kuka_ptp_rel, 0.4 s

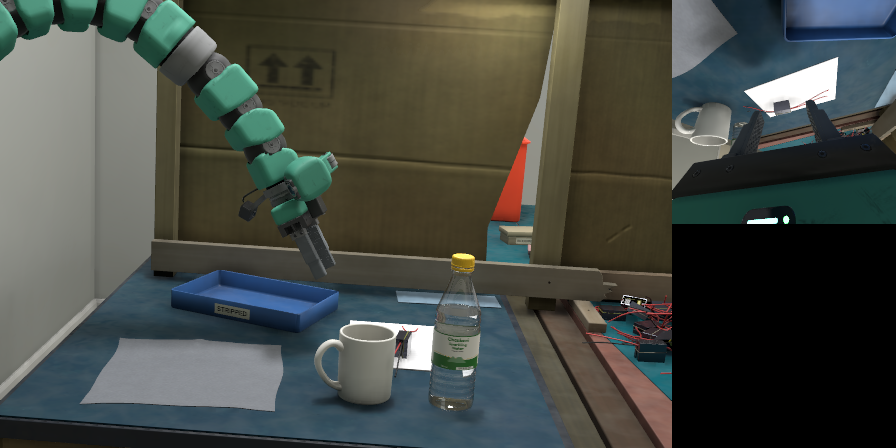R joints -6 15 -14 21 3 8 36, 707 170 130, 49 -7 -87, 14 99 0, 60. Torso joints 278. Camera 782 -1292 512, -4 98 -21, 100 5 6

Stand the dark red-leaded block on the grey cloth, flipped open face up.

PTP_REL {A1 16.39, A2 3.55, A3 -10.01, A4 -4.70, A5 -5.85, A6 0.06, A7 13.70}
